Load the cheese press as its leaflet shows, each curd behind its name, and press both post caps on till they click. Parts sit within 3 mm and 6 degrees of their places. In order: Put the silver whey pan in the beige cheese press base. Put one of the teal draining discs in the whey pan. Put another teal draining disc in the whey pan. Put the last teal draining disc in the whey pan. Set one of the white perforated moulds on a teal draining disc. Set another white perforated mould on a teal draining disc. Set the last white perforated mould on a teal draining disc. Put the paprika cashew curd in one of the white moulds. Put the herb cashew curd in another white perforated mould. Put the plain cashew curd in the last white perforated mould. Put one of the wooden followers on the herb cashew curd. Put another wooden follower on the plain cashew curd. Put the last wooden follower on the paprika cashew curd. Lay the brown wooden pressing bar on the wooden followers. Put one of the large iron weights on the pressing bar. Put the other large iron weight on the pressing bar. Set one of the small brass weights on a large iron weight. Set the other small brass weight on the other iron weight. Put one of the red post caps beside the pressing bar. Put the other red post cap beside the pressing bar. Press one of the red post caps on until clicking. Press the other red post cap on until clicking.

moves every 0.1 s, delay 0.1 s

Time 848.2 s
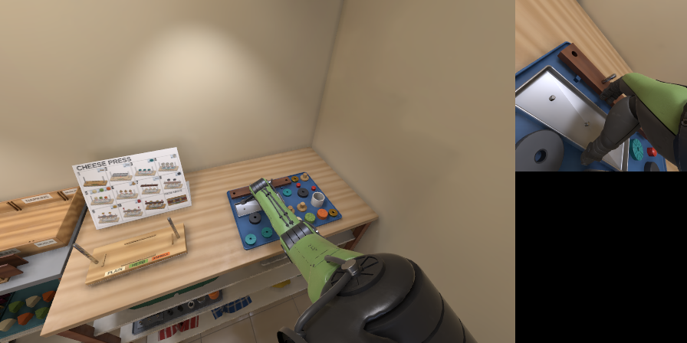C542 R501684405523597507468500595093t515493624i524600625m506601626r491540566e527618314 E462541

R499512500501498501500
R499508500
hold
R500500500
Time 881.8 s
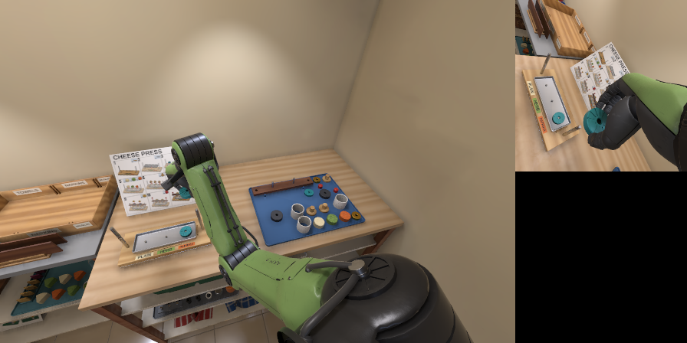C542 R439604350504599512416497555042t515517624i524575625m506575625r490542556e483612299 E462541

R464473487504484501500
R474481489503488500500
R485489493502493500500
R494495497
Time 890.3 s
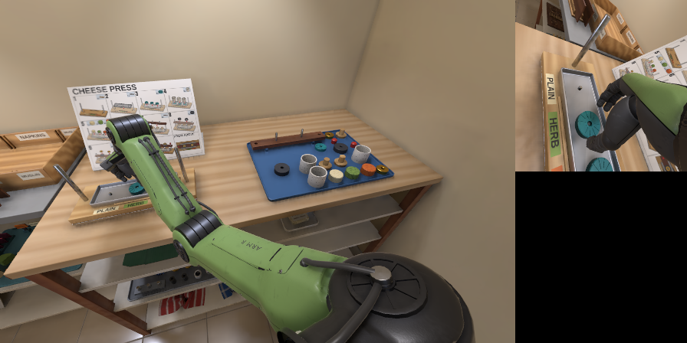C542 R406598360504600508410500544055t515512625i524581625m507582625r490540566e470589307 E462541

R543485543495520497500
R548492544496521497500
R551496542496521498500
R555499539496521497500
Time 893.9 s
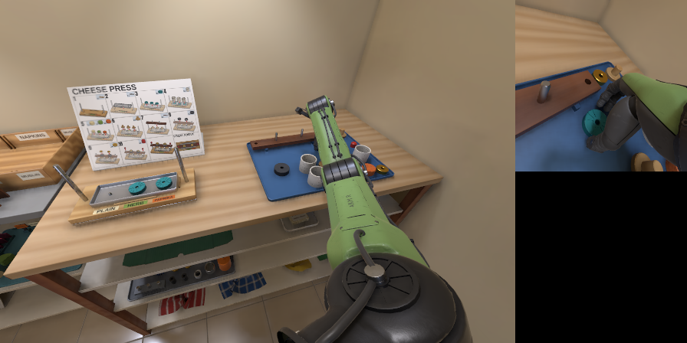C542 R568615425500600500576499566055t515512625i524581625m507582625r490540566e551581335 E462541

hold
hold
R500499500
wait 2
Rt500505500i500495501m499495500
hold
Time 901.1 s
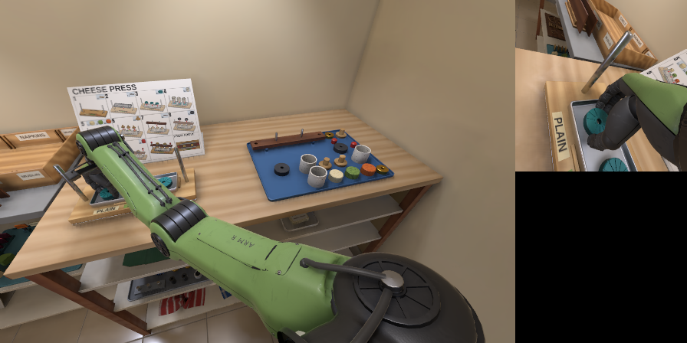C542 R384608351499600500410499543047t515515624i524577626m506577626r490543555e462582302 E462541

Rt500490500i500512500m500511500r500498504
Rt500492500i500510500r500499505
Rr500500506
Ri500506499m500504500r500499506
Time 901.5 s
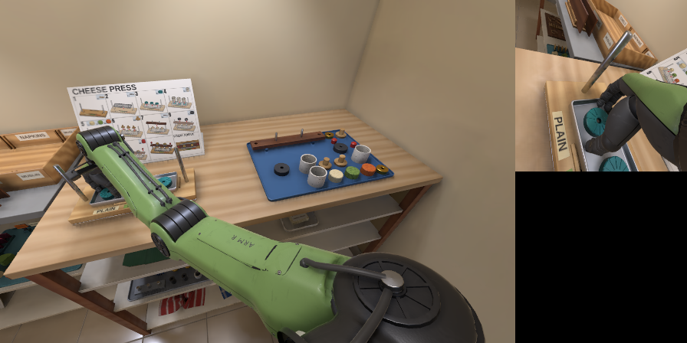C542 R384608351499600500410499543063t515506624i523584626m506585626r490542560e462582302 E462541

Ri500507499m500504500
Ri501507499r500499503
Ri501508500m500504500
hold
R498498500i502508500r500500501
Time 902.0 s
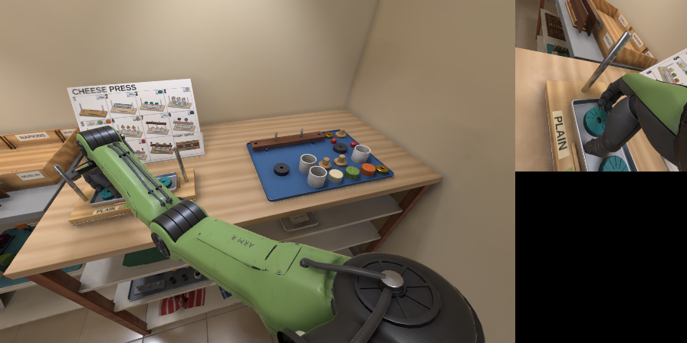C542 R384608351499600500410499543066t515505624i523585626m507587625r490541565e462582302 E462541

R498490500i502508499m499504500
R500479501500501500500i502509499
R510468508500504500500m499502500
R524464517499507499500i500499500m500498500
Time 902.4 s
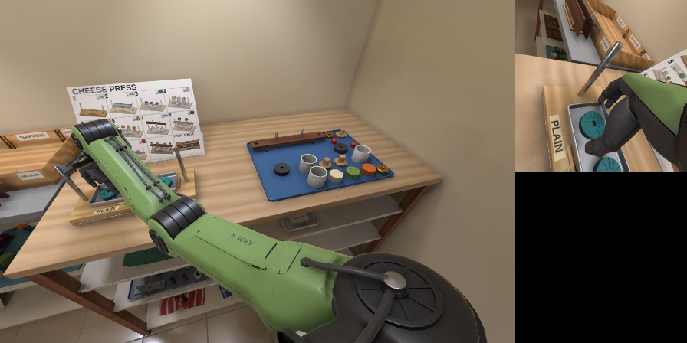C542 R386600353500600500411500545072t515505624i525593625m506591625r490541566e462579303 E462541

R538469527499510497500i499495501
R547478533498511495500i499495501m500498500
R551486536498512495500
R552491536498512495500
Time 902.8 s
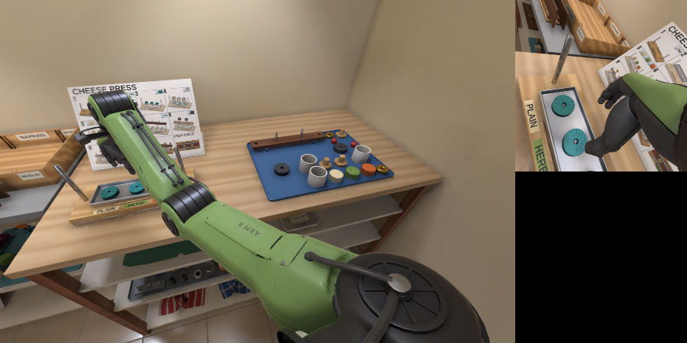C542 R403590365504600498419505558068t515505624i524588626m506588625r490541566e468577311 E462541

R554495535498513495500i500499500
R555496535498513495500
R557497533499513495500
R558498531499512495500
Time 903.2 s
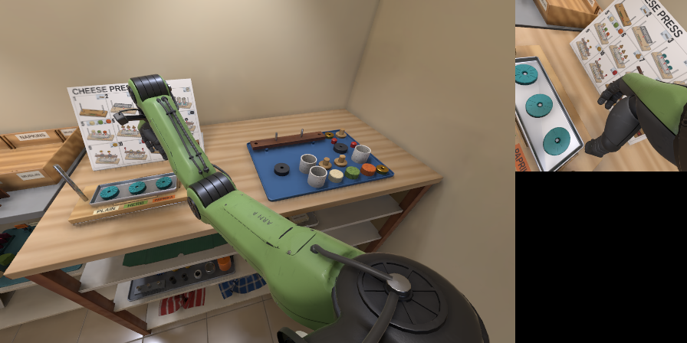C542 R426588379510599494432512572068t515505624i524588626m506588625r490541566e478579321 E462541

R559499528500513495500
R560499526500513496500
R561499525500514496500
R562499523501514496500
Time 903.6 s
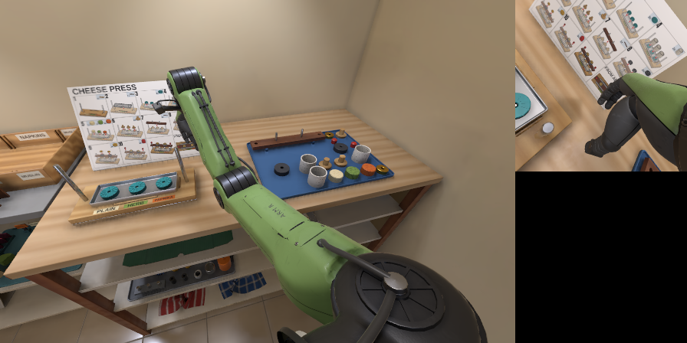C542 R451588390515598491448515584068t515505624i524588626m506588625r490541566e490581328 E462541

R562499521501514496500
R562500520502513495500
R563500519502513495500
R563500518503514495500
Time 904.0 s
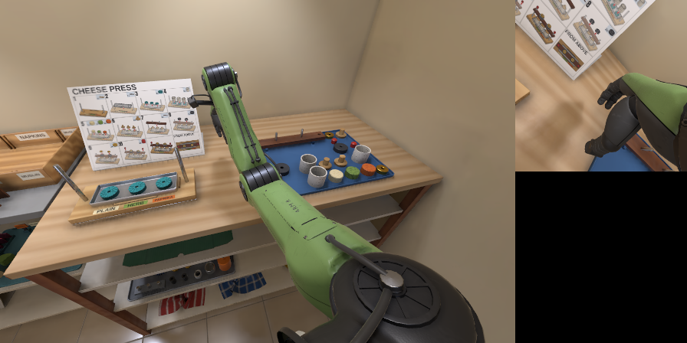C542 R477587399519598490466516593068t515505624i524588626m506588625r490541566e505583334 E462541

R564500516503514495500
R564500515503514495500
R564499513503515495500
R564498511503516496500
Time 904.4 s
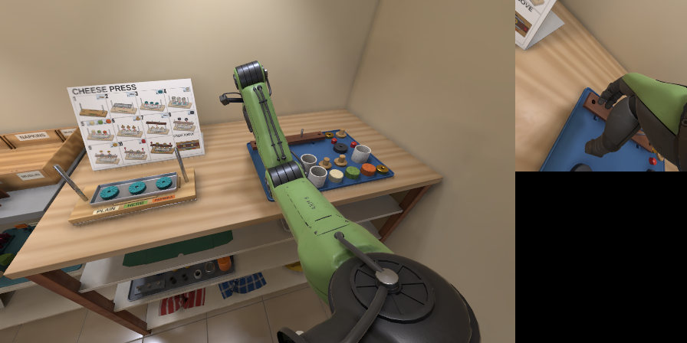C542 R503587405523597490487513598068t515505624i524588626m506588625r490541566e521584337 E462541

R564498509502517496500
R565498507501518496500
R565498505501519497500
R565498504501520498500
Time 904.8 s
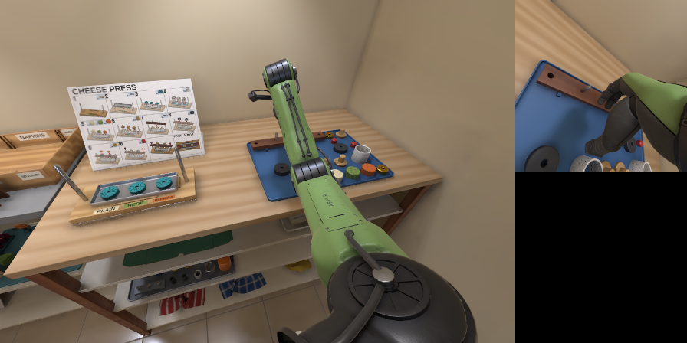C542 R530586408525596486514511598068t515505624i524588626m506588625r490541566e537581338 E462541

R565498502501520498500
R565498500501521498500
R566498498502521498500
R565499498503521499500
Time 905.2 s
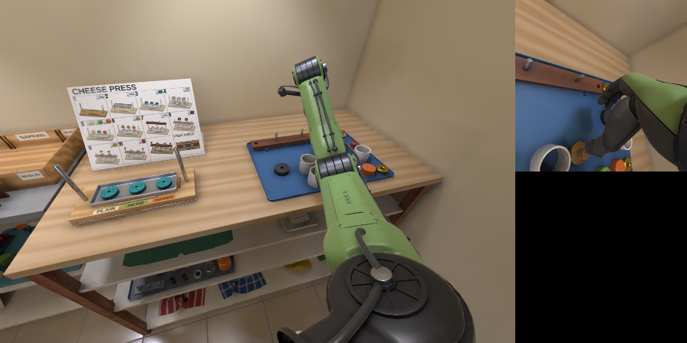C542 R557585409522596480543509590068t515505624i524588626m506588625r490541566e551577337 E462541

R565500497503521499500
R564502496504521498500
R564506496505521498500
R562512496505520498500
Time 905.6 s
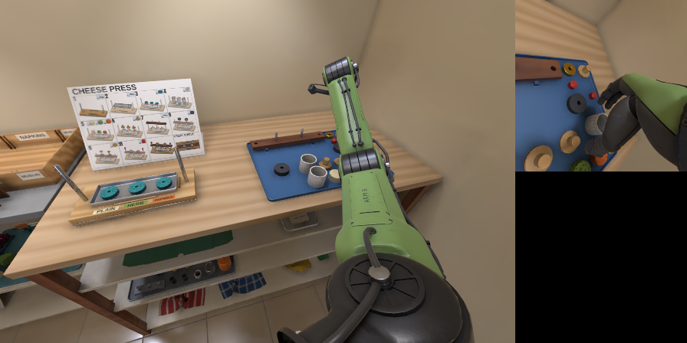C542 R584586408517596479569504573068t515505624i524588626m506588625r490541566e563572334 E462541

R553522496504518499500
R540530497503516499500
R522530498502511499500
R508524499501506499500
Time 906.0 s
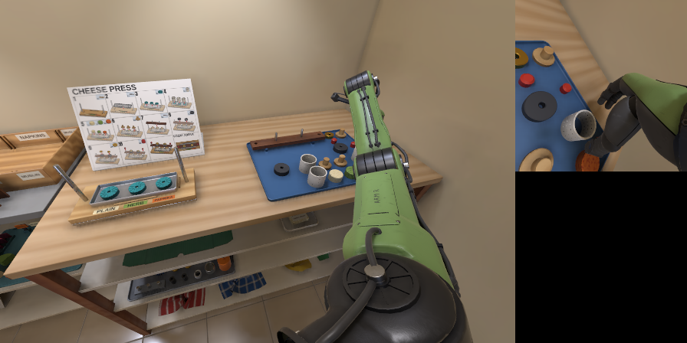C542 R602597406513597480583501555068t515505624i524588626m506588625r490541566e568571332 E462541

R500513500500503500500
R499504500
hold
hold
R499507500500500499500
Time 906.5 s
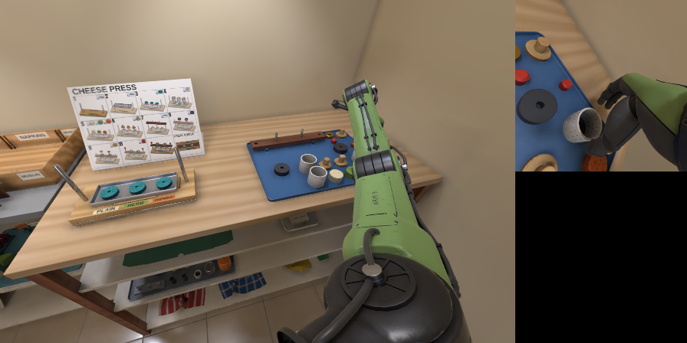C542 R602601407512597479585501553068t515505624i524588626m506588625r490541566e568572332 E462541

R499513500500501499500
R500517500500502499500
R500514500500502500500
R500509500
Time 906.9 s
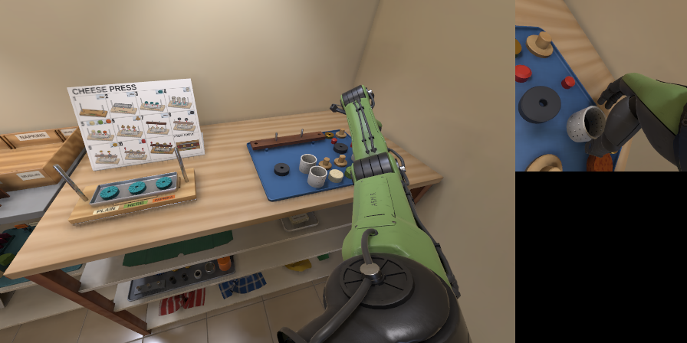C542 R602606407513597479586500551068t515505624i524588626m506588625r490541566e567575331 E462541

hold
hold
hold
Rt500505500i500497500m500495500
hold
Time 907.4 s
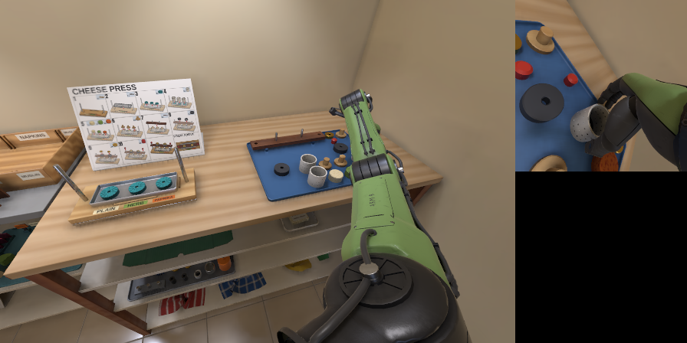C542 R602607407513597479586500551066t515506624i524587626m506587625r490541566e567575331 E462541

Ri500497500m500495500
Rt500504500i500496500m500495500
Rt500504500i500496500m500495500
Rt500504500i500496500m500495500
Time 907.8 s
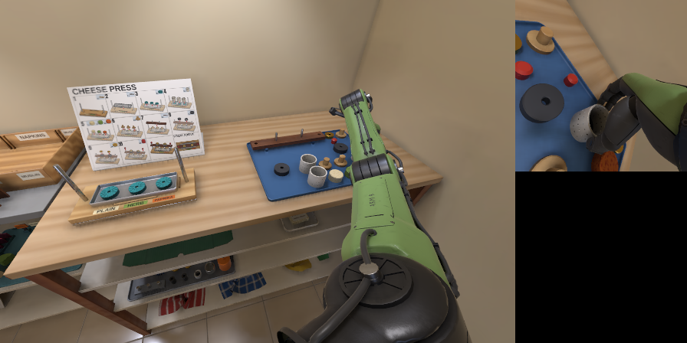C542 R602607407513597479586500551055t515511624i524582626m506581626r490541566e567575331 E462541

Rt500499500i500496500m501500500
Ri500495500
Ri500499500m500499500
Rt501507499i500498499m500496499r500500499
Rt501514499i500496499m500494499r500500497
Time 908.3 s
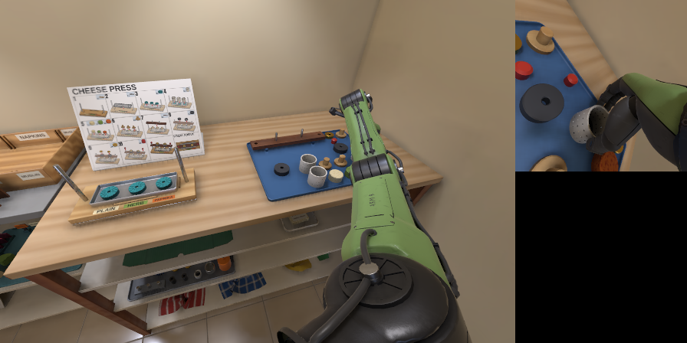C542 R602607407513597479586500551054t515510624i524579626m506580626r490541566e567575331 E462541

Rt501517498i499494499m500493498
R499494500t501515499r500500497
R498484500500498500500t500515498i499492499m500491498r500500497
R490473500500494499500
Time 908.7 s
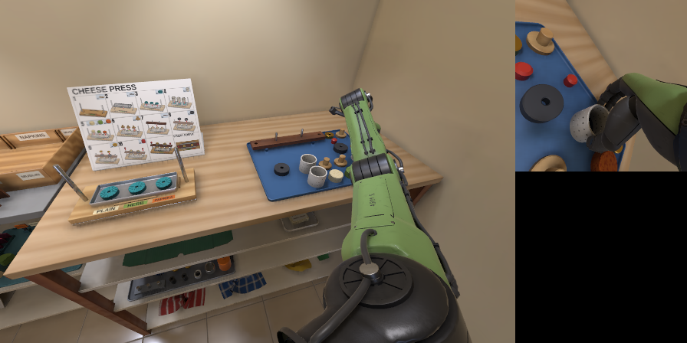C542 R602605407513597479586500552052t515513624i524579625m507579625r490541562e567574331 E462541

R475466501499490499500r500500497
R458466502499486500500
R445472503498483500500r500501497
R438480503498480501500
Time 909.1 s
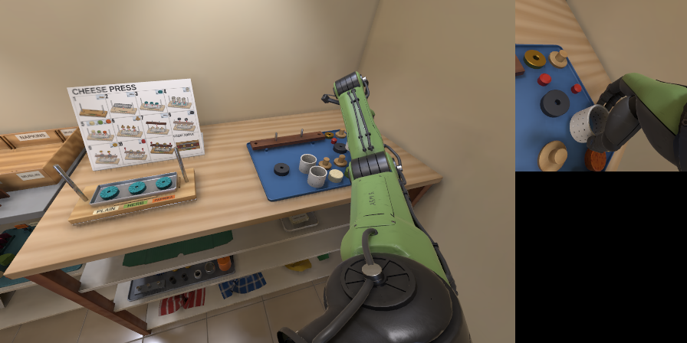C542 R586591408517597481574500567051t515512624i524579625m507579625r490541559e564575333 E462541

R436486502498479501500
R435489501498478501500r500501498
R434492500499477501500
R433493500499476500500
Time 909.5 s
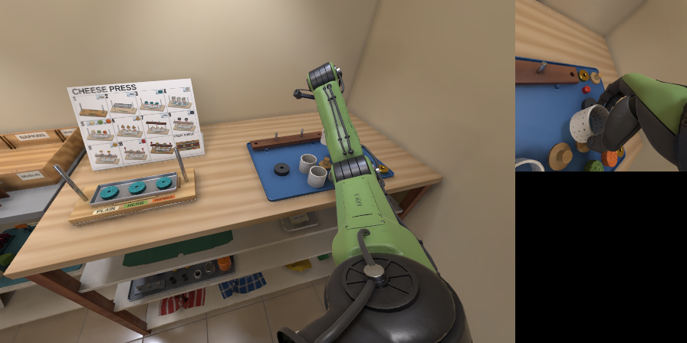C542 R560587408523596485550502587051t515512624i524579625m507579625r490542556e554579335 E462541

R434494499500476500500
R434494497500476500500
R434494495500476500500
R433493494501476500500
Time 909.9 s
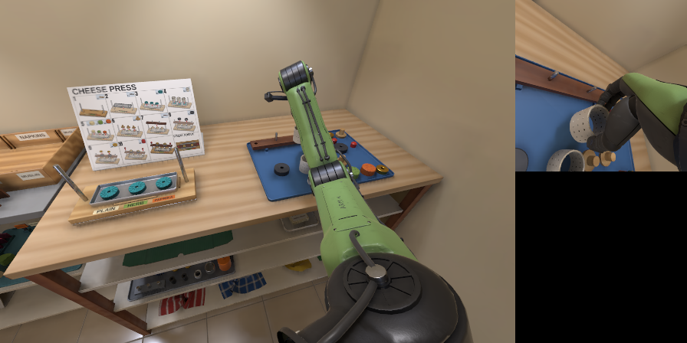C542 R532584407527596494517502599051t515512624i524579625m507579625r490543556e541584337 E462541

R433493492501476501500
R434494490501477501500
R435493488500478501500
R436493486500478501500
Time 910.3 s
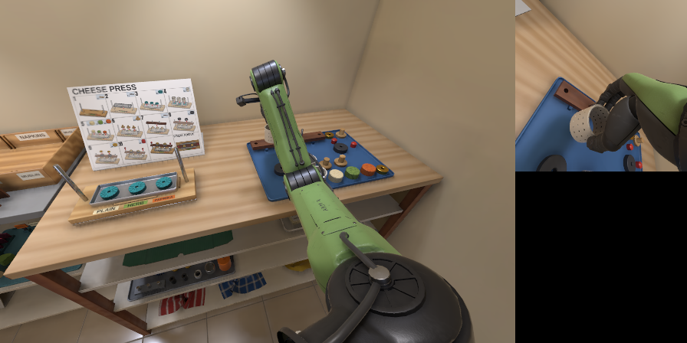C542 R505582404527596504483500599051t515512624i524579625m507579625r490543556e525587336 E462541

R435492484499478501500
R436493482499479502500
R437492481499480502500
R437492479499480502500
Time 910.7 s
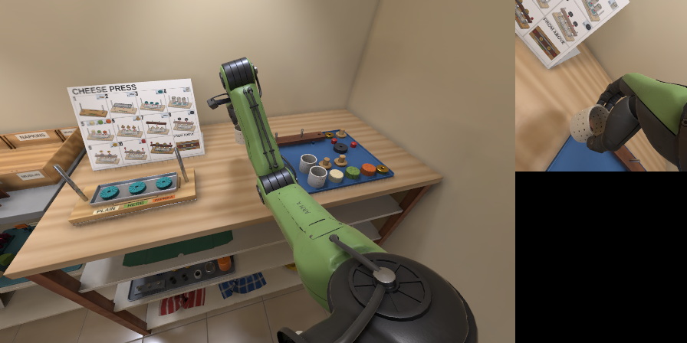C542 R479579397523597511454501589051t515512624i524579625m507579625r490543556e507587333 E462541

R437492478498480501500
R438492477498480501500t502515498r500501500
R438492476499481501500
R439493474499481501500
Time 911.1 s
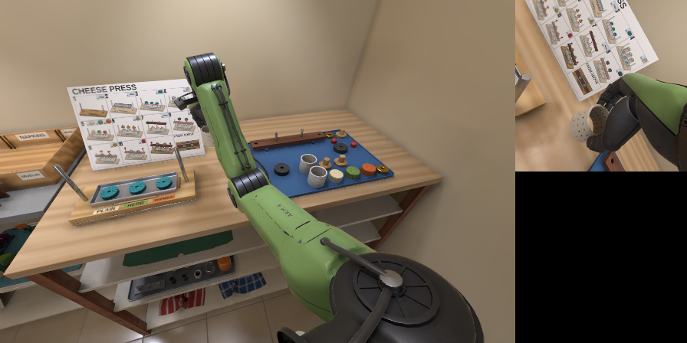C542 R453576387518597515430502572051t516512624i524579625m507579625r490543556e491583328 E462541

R439493473500481501500
R440493471500482501500
R440494470500483501500
R441496469500484501500
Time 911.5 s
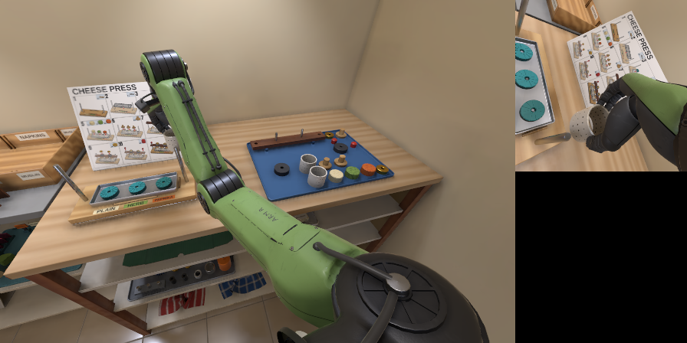C542 R428573376513597519414502551051t516512624i524579625m507579625r490544556e476577320 E462541

R442498468501484502500
R443500466502485502500
R443503466502486502500t500515498
R444508466501486502500
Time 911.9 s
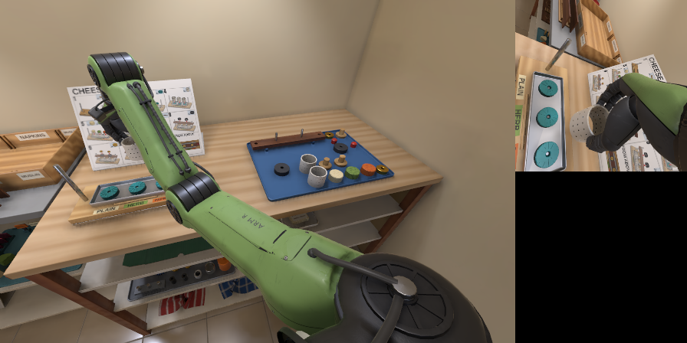C542 R404573363507597523405500531051t516512624i524579625m507579625r490544556e465572311 E462541

R447516467501487502500
R456527472501489501500
R469539481500491499500
R483542490500494499500
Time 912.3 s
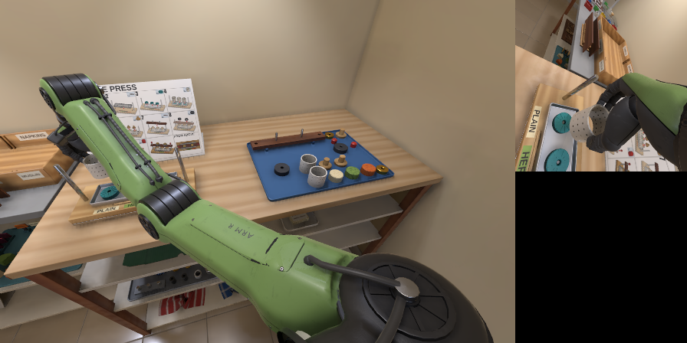C542 R386583352503597525401499515051t516512624i524579625m507579625r490544556e460571303 E462541

R494534496500497500500
R499520499500499500500
R501508499500499500500
hold
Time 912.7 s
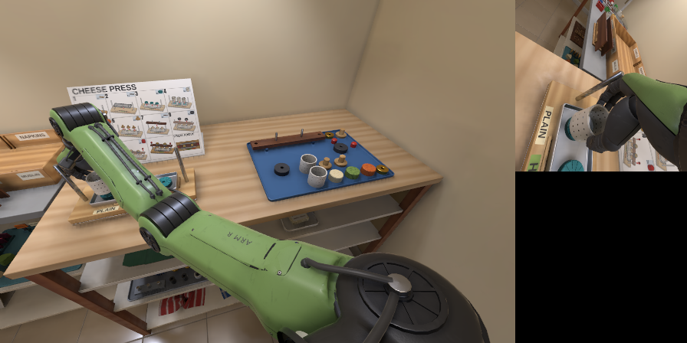C542 R384593351503597524401500512051t516512624i524579625m507579625r490544556e460577301 E462541

R500500500
hold
hold
R499503501
R499507501500500499500
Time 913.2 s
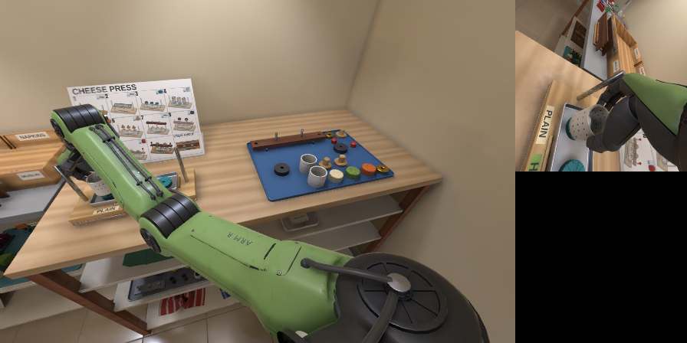C542 R384593351502597525401500511051t516512624i524579625m507579625r490544556e460577301 E462541

R499510501t499515498
R499509501
R500511500500499500500
R501511499
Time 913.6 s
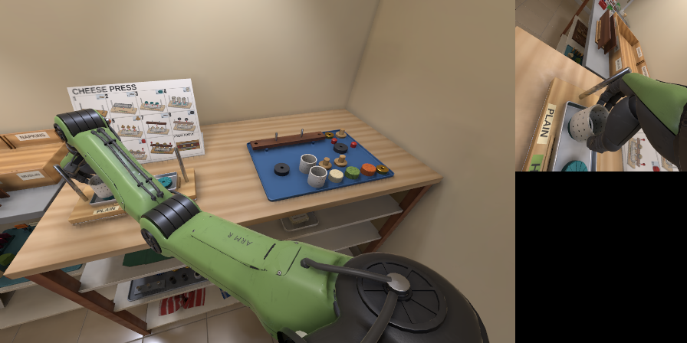C542 R383597351503597524401501511051t514512624i524578625m507579625r490544556e460578301 E462541

R500508499
R500503500
hold
hold
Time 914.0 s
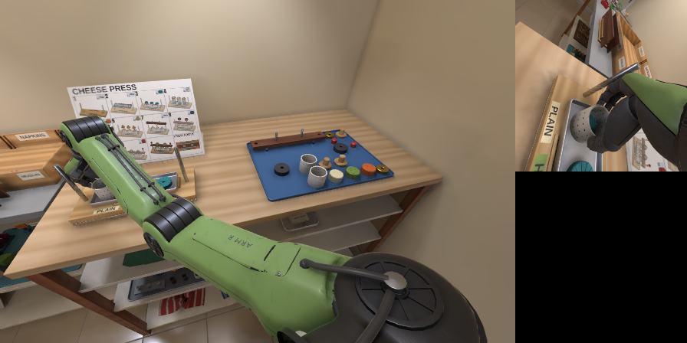C542 R384600351503597524401500510051t514512624i524578625m507579625r490544556e461579300 E462541

Rt501508500i500497500m500496500
Rt501500500i500499500m500499500
Rt500499500i500501500m500501500
Rt500498500i500503500m500503500
Rt499497500i500504500m500504500
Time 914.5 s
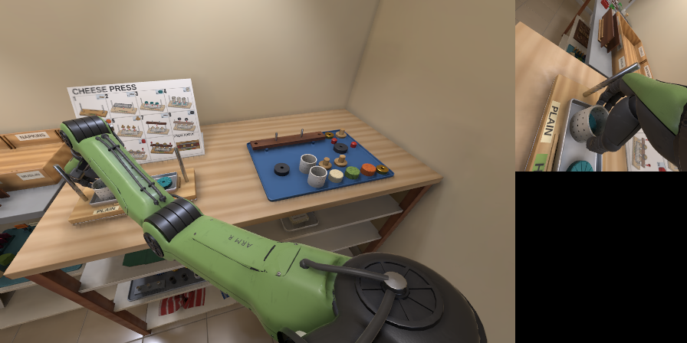C542 R384600351503597524401500510055t515510624i524580625m507580625r490544556e461579300 E462541

Rt500494500i500507500m500507500r500499502
Rt500496500r500499505
Rr500499505
Rr500499505
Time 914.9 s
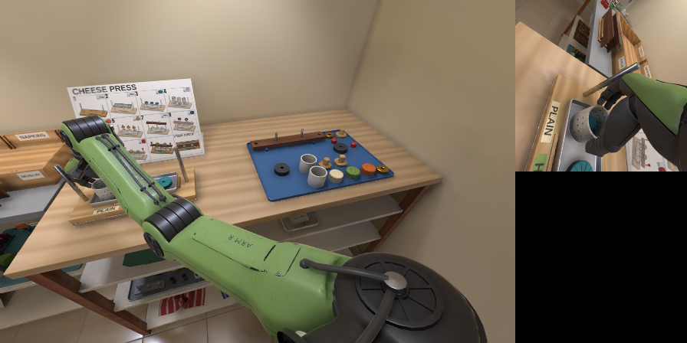C542 R384600351503597524401500510066t514506624i524587625m507587626r490542559e461579300 E462541

Rr500499505
R500494500r500498504
R500484500500501500500r500499503
R500469500500502500500
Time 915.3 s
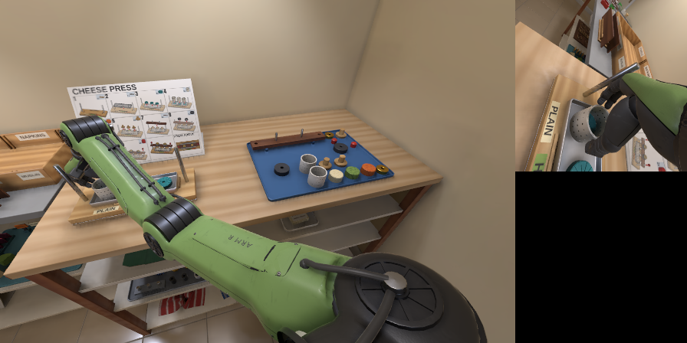C542 R384598351503597524401501511067t514505624i524587625m507588625r490541565e460578301 E462541

R500454499500503500500
R510448505499507501500
R529453514497512502500
R544466522495516501500
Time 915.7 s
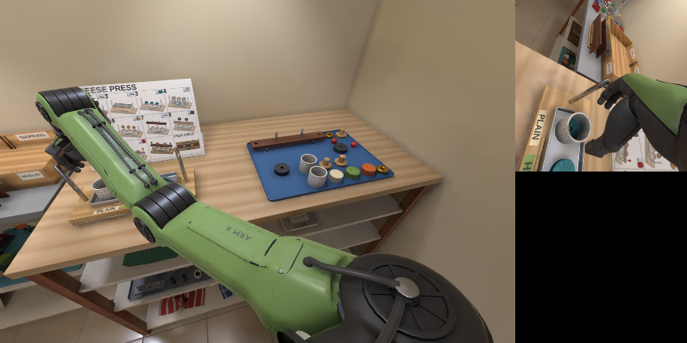C542 R386580353504597523402500518067t514505624i524587625m507588625r490540566e460569305 E462541

R550478525494516499500
R544486522495513499500
R533491515497510499500
R520495509498506499500
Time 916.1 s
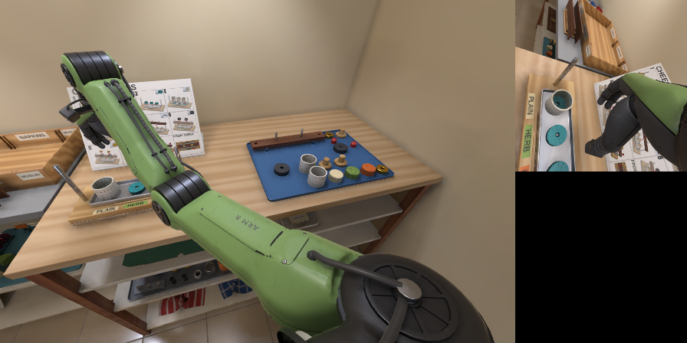C542 R405571361508599515408501538067t514505624i524587625m507588625r490540566e466570311 E462541

R508498505
hold
R500500501
hold
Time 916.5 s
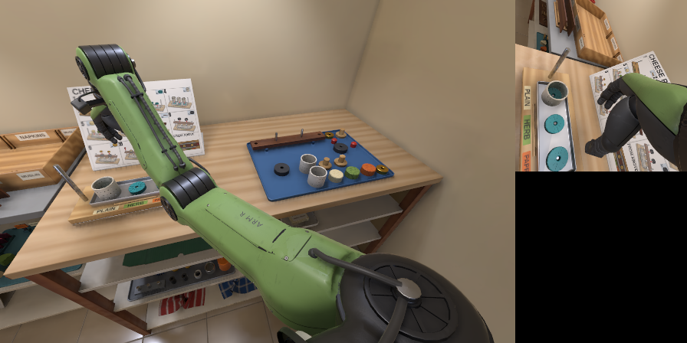C542 R409570363509599514409503541067t514505624i524587625m507588625r490541566e467570313 E462541

B500500502
B500500508
B500500517
B500500526
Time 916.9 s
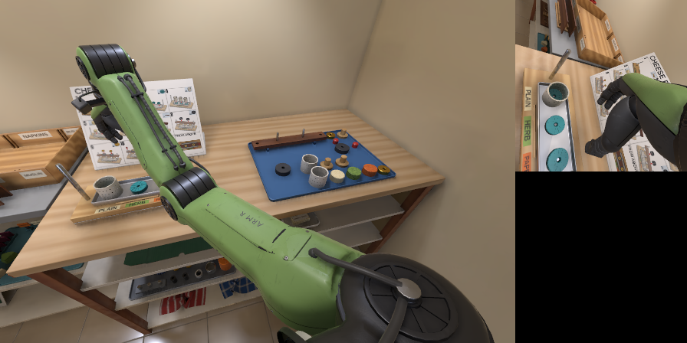C542 R409570363509599514409502541067t514505624i524587625m507588625r490540566e466570312 E462541

R498500499 B500500535
B500500543
R499500499 B500500551
B500500558
